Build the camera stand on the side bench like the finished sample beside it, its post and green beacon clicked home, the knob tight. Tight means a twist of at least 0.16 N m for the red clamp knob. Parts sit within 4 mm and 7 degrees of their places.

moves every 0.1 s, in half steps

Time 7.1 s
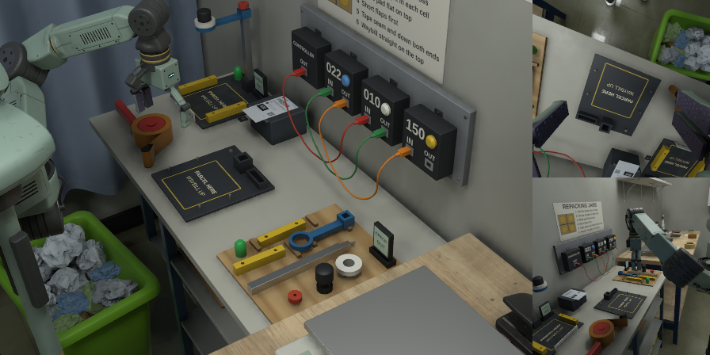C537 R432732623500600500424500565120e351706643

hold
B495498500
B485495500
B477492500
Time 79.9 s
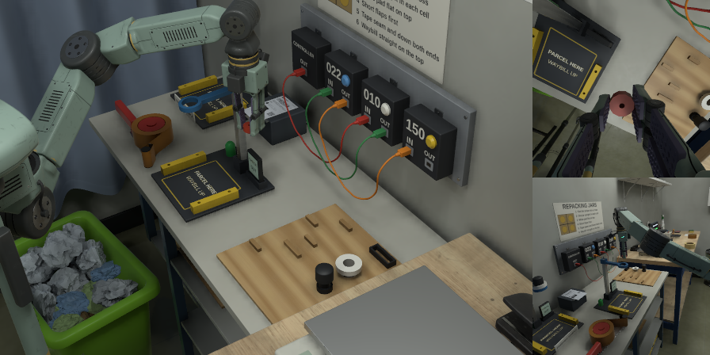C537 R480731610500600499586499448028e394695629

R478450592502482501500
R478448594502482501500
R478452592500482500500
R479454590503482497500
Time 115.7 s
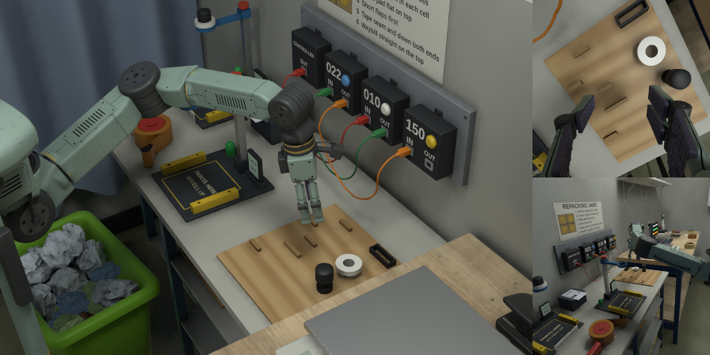C537 R513757565514599501501500400066e428709611

R568548439499440496500
R567552441502444494500
R558554448502452494500
R537546468501468496500
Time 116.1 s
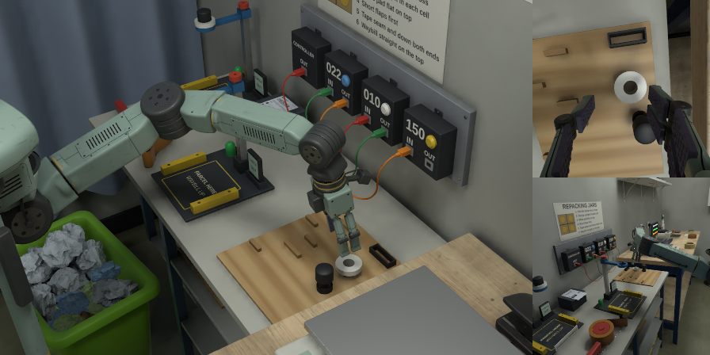C537 R526768553515599507540501408066e440713595

R515536488
R504520499501496498500
hold
hold
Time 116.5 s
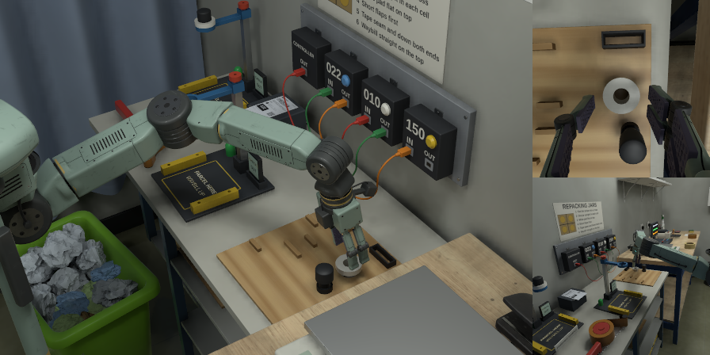C537 R528773551515598509546501411066e442715593

hold
hold
hold
R500508500
R500516500
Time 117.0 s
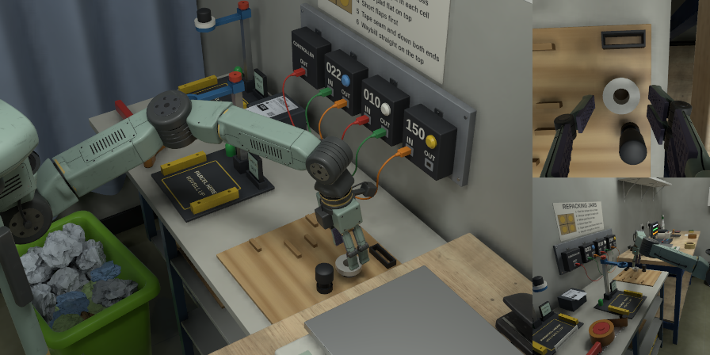C537 R528774551515598509546501411066e442715593

R500530500
R500538500498498499500
R499536502
R499524502
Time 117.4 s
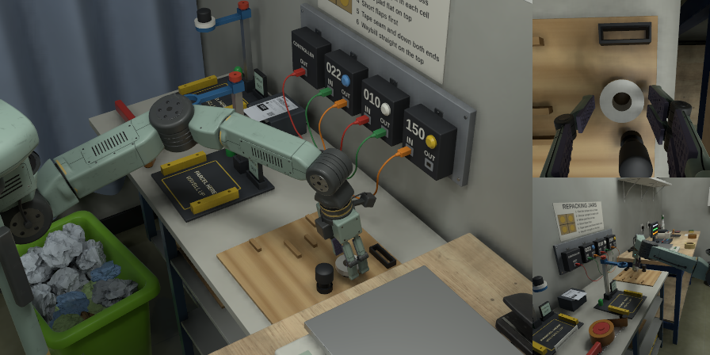C537 R528781552515598508547500412066e442719594

R500510500
hold
R500500500
R500500500500500500482
hold
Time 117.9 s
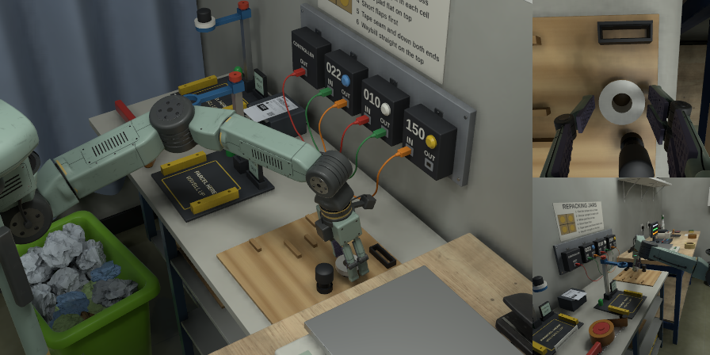C537 R528782552515598508547500412066e442719595

hold
hold
hold
hold
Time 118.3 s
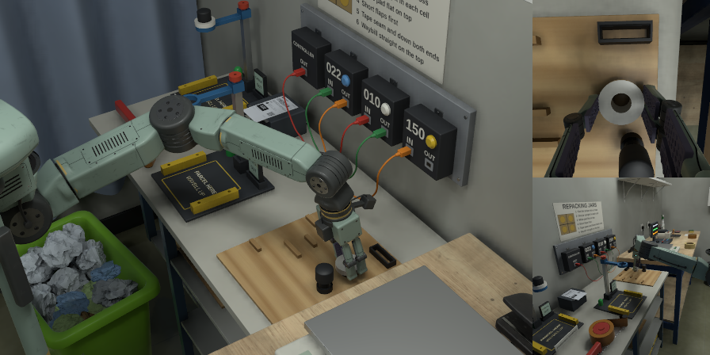C537 R528782552515598508547500412053e442719595

R500492500
R499476502
R490454509
R475432523
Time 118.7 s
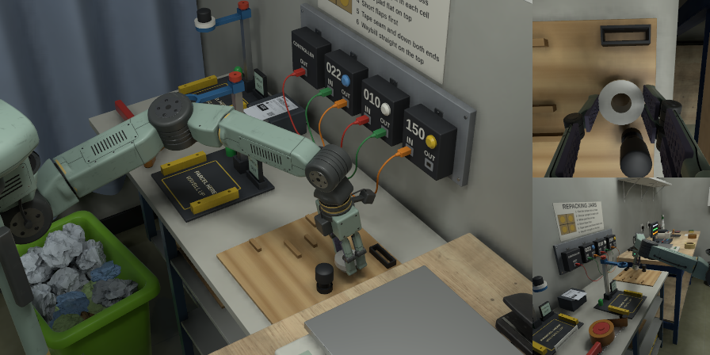C537 R528777552516598508547500412053e441717595

R458422541
R448422552
R442430558e452482564
R437436560e450490565
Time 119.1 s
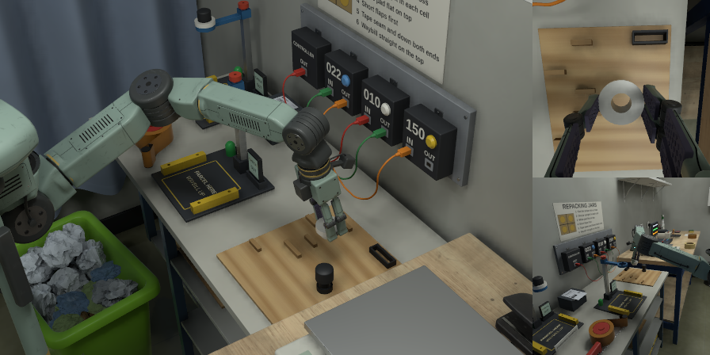C537 R517761562516598508547499412053e432709606

R435438564
R435436564
R433438564e442486552
R436440562e447502549
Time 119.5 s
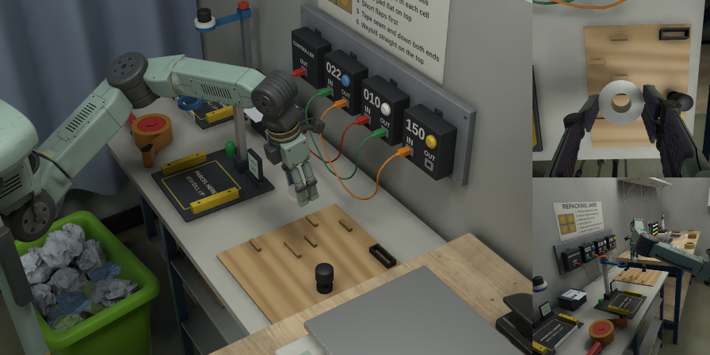C537 R503748575516598508547499412053e419704618

R435440566e441496547
R435438564e437484540
R433436564
R435438566
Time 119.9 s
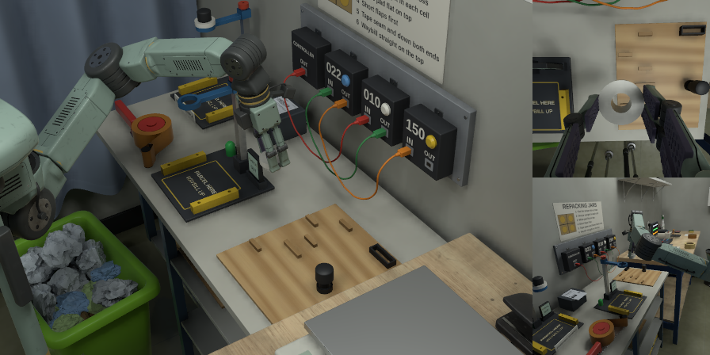C537 R489734588516598508547499412053e405702627

R435442566
R432446567
R429452570502500501500
R426458572
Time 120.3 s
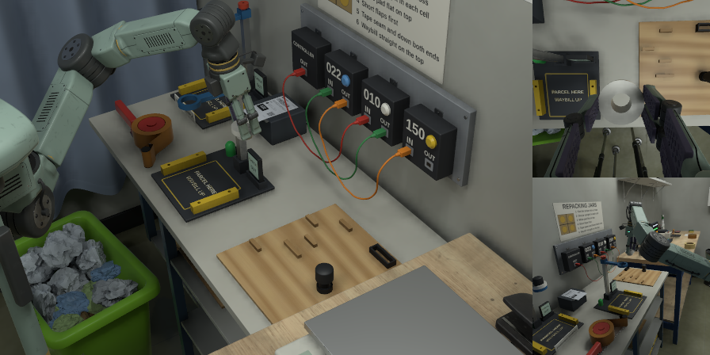C537 R475723602516598508547500412053e390699633

R426466574e416494522
R423476575
R422484579
R422490579
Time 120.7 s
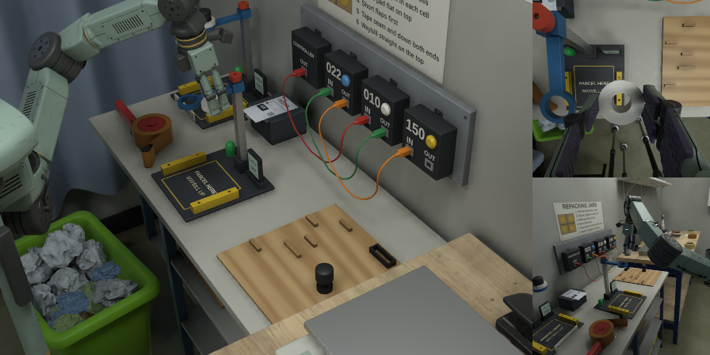C537 R460718616516598509547500412053e372699637

R426494574500500500500
R429496570e421512506
R442504556e429498496
R468518531e455500497
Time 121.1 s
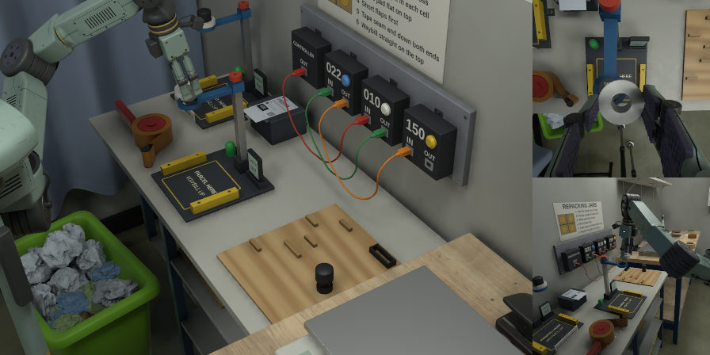C537 R443717632517598508547499412053e356702639

R488522511
hold
R499502502
hold
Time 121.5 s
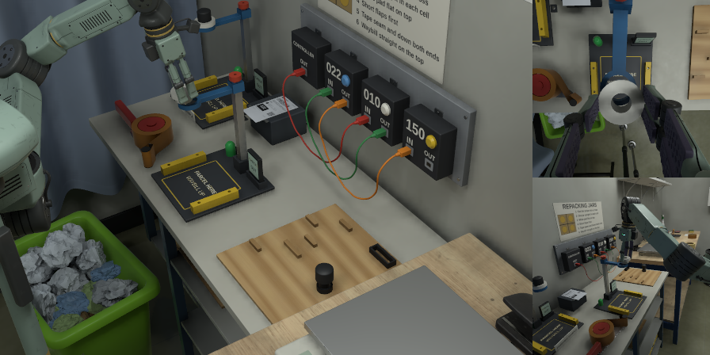C537 R442720634516598508547500412053e353703639

hold
R502500501
R504500506
R507502509
R509502510
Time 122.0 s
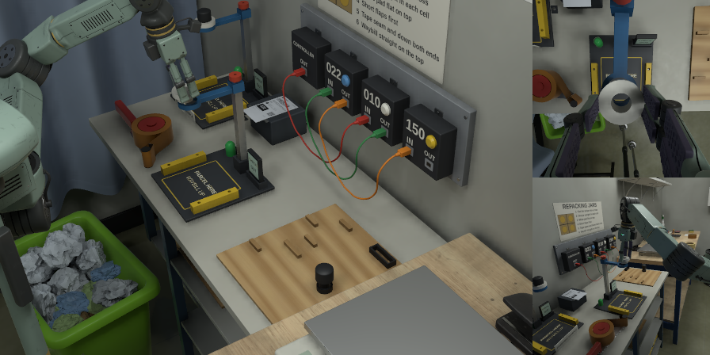C537 R443720635516598508547500412053e354703639

R507502509
R506500506
R505500504
R504502501
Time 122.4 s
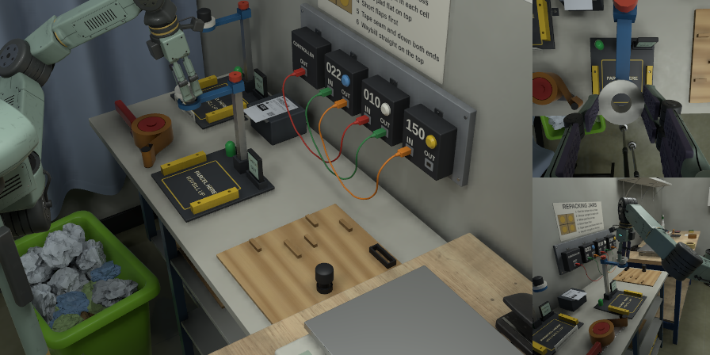C537 R444720636516598508547500412053e355703639

R500506500
R500510500
R500510500
R501510498
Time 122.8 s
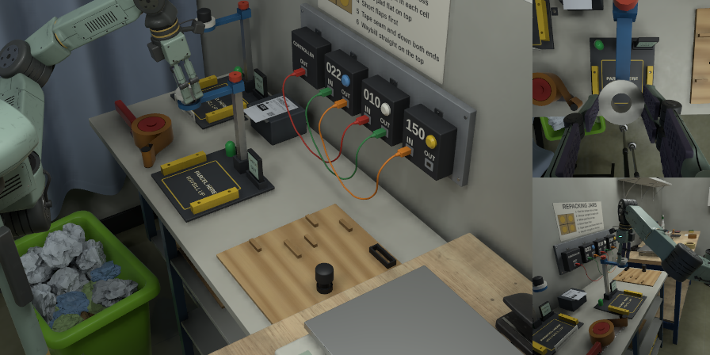C537 R444722636516598508547500412053e355704639

R501512498
R501512496
R501510496
R501510496
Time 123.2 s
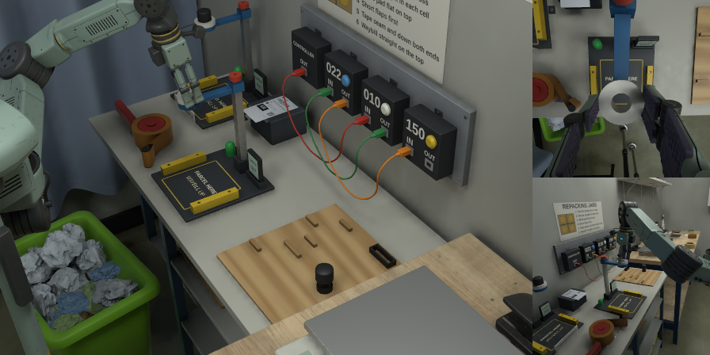C537 R445724636516598508547500412053e354705640

R501510498
R501508498
R500508500
R500500500
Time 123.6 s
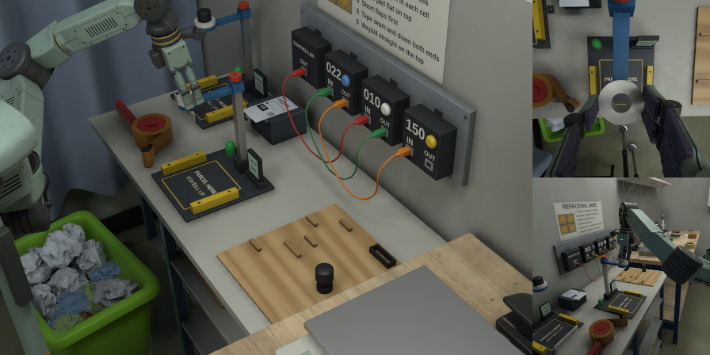C537 R445725635517598509547500412053e354705640

hold
hold
hold
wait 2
R502502501500500500513
